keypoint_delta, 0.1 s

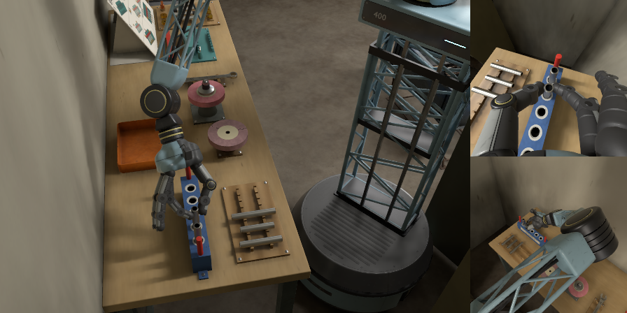R -108 898 712, 29 70 -65, -90 -3 -43, 11, tips 0 -18 175, 30 95 176, 0 15 178, -30 95 176. Camera 1884, -1 71 71, 100 1 0

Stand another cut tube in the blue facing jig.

R500506500491499496509499505t500521490i500500500m500466482r500500500
